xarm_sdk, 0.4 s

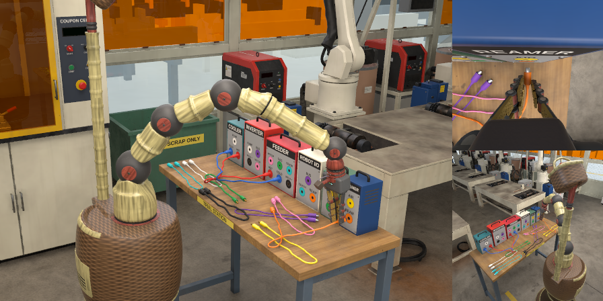R 648 -433 72, 16 0 -99, 5 -100 1, 15. Base. Camera -619 -1742 958, 49 81 -34, 86 -51 1
arm.set_servo_cartesian([648.1, -432.9, 72.1, 179.6, -9.3, 2.9])
arm.set_gripper_position(100)
base.move(0.0, 0.0, 0.0)

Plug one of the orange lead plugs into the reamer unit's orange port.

arm.set_servo_cartesian([650.2, -433.0, 71.3, 179.7, -9.4, 2.9])
arm.set_gripper_position(0)
base.move(0.2, 0.0, 0.0)
